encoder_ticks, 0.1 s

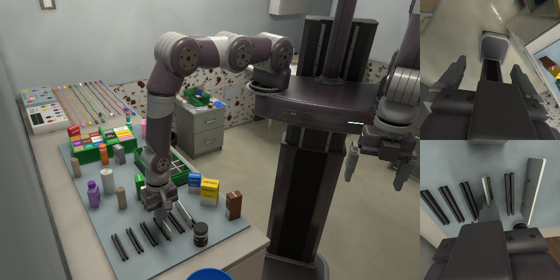R joints 36 81 -10 99 -2 9 95, 380 -424 48, -1 0 -100, -77 63 0, 1. L joints -18 9 27 120 0 24 18, 336 100 299, 0 0 -100, 0 -100 0, 94. Torso joints 870. Base. Camera 977 -102 718, -83 -24 -50, -29 96 2
2458,2971,1939,3176,2028,2154,3127,1,1845,2156,2354,3414,2047,2317,2252,94,870,0,0,2048

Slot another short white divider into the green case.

2462,2971,1940,3178,2057,2150,3095,3,1845,2156,2354,3414,2047,2317,2252,94,870,0,0,2048
